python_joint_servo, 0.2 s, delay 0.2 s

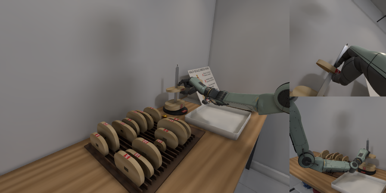R joints 45 4 73 126 -42 -125, 613 -309 177, 89 -18 -42, 41 -10 91, 17, tips 20 30 149, 20 80 150, 8 53 88, -13 49 79. Torso joints 741. Camera 285 552 416, 57 -76 -31, -81 -59 -2
arm.servo_j([0.788, 0.068, 1.281, 2.193, -0.726, -2.181])
arm.gripper.move(0.017)
arm.move_thumb(0.020, 0.030, 0.149)
arm.move_index(0.020, 0.080, 0.150)
arm.move_middle(0.008, 0.053, 0.088)
arm.move_ring(-0.013, 0.049, 0.079)
torso.move(0.741)

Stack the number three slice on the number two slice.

arm.servo_j([0.786, 0.120, 1.089, 2.204, -0.745, -2.266])
arm.gripper.move(0.015)
arm.move_thumb(0.019, 0.032, 0.149)
arm.move_middle(0.008, 0.053, 0.089)
arm.move_ring(-0.013, 0.048, 0.079)
